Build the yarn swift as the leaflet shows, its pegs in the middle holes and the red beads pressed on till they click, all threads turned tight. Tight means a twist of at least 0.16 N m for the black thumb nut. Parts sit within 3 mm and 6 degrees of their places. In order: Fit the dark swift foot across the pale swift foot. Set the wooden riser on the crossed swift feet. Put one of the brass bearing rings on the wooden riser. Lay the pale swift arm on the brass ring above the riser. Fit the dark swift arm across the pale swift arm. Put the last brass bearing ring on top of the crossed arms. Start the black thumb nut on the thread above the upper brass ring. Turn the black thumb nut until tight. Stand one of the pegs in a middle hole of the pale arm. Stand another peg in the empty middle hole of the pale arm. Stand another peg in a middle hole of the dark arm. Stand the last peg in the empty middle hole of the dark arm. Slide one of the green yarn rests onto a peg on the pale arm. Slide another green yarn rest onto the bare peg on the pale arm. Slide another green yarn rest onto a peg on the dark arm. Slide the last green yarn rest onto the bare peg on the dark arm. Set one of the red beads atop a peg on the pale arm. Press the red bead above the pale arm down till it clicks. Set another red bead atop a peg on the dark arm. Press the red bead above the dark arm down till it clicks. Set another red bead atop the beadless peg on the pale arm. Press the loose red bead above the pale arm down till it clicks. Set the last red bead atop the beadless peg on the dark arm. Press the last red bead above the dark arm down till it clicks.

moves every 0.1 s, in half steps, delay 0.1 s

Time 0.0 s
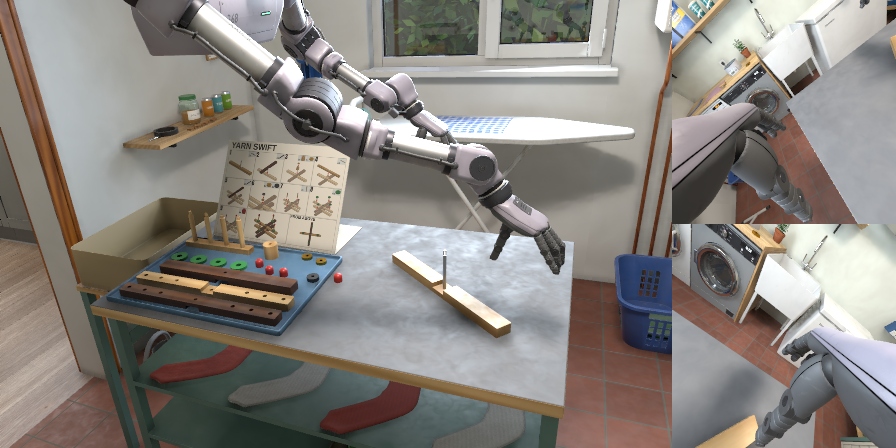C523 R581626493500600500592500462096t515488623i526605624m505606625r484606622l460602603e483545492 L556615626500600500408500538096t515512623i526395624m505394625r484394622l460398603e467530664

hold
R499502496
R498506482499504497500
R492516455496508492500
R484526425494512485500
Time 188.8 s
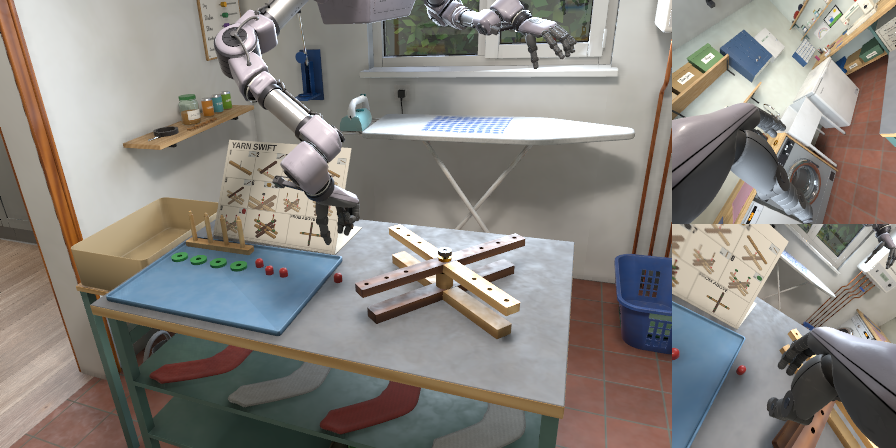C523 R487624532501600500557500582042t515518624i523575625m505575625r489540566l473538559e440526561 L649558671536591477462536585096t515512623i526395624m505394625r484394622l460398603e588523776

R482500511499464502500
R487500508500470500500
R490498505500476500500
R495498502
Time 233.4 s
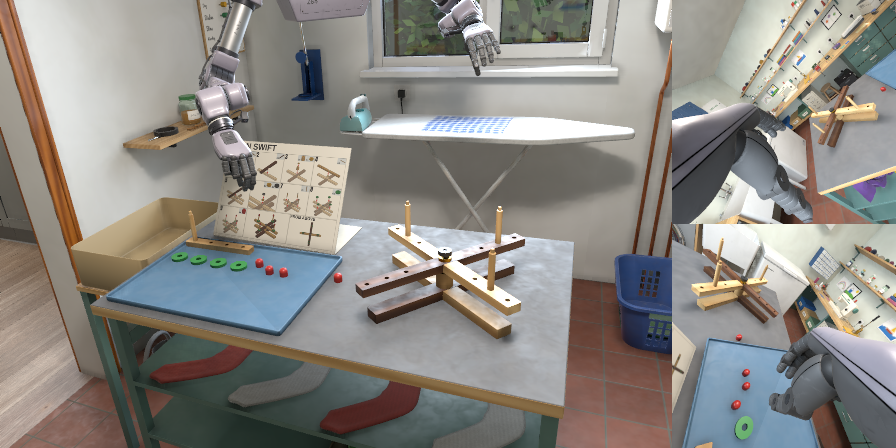C523 R423606581501600496554496416030t515524624i522569625m505569625r489540566l473538559e398559678 L590558657516591461519536591096t515512623i526395624m505394625r484394622l460398603e604523779

B458478442
B465481451
B472485460
B480489471
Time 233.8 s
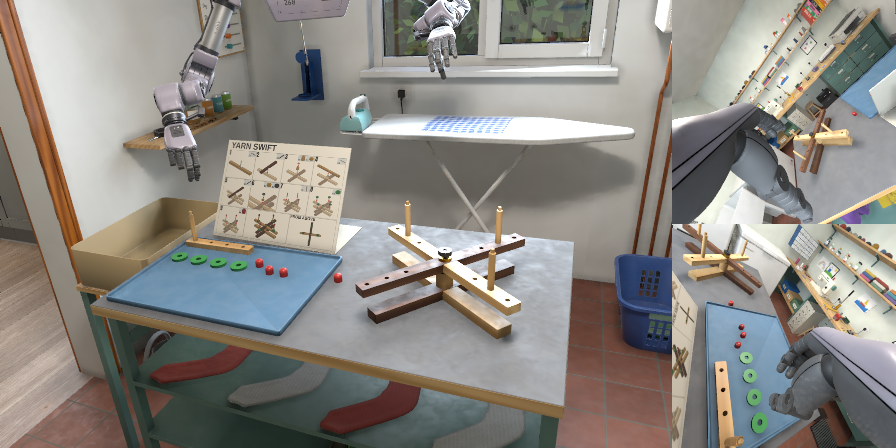C523 R386607606500600496539496408030t515524624i522569625m505569625r489540566l473538559e376559707 L563558654509591459534536587096t515512623i526395624m505394625r484394622l460398603e597523771

B489494484
hold
hold
hold
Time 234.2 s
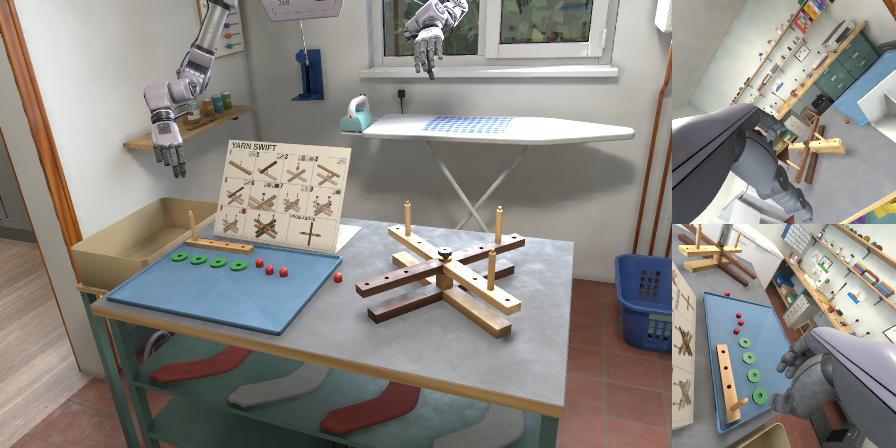C523 R378607613500600496535496407030t515524624i522569625m505569625r489540566l473538559e370559718 L556558653507591458537536585096t515512623i526395624m505394625r484394622l460398603e594523769

hold
hold
R501524503
R501554503502498501500
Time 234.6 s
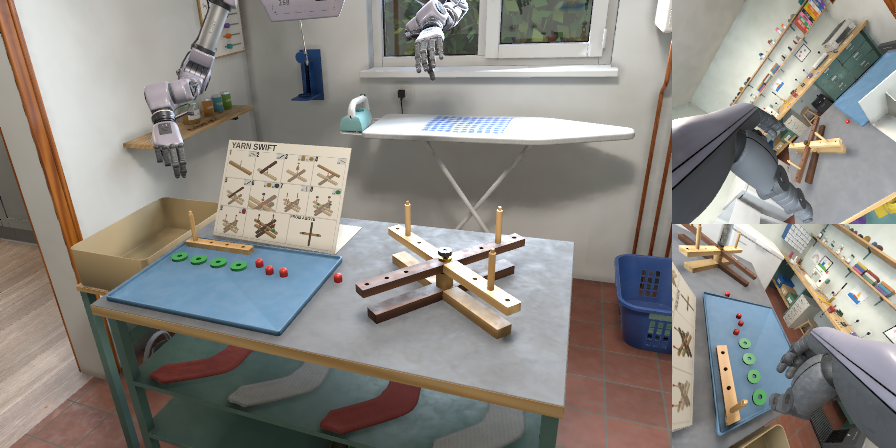C523 R378607613500600496536497407030t515524624i522569625m505569625r489540566l473538559e371559717 L556558653507591458537536585096t515512623i526395624m505394625r484394622l460398603e594523769

R502584507504498499500
R502594505504496499500
R502586507
R502566505502498501500
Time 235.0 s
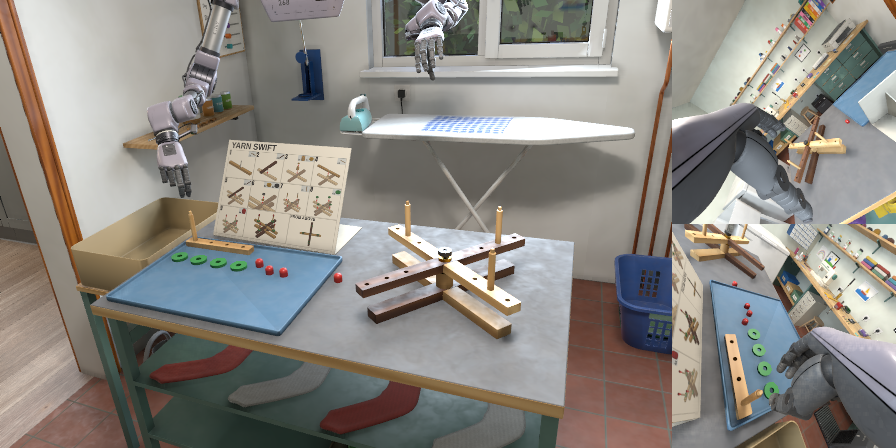C523 R378624614500600499538499407030t515524624i522569625m505569625r489540566l473538559e376561716 L556558653507591458537536585096t515512623i526395624m505394625r484394622l460398603e594523769

R499534502
R500512500
hold
hold
hold
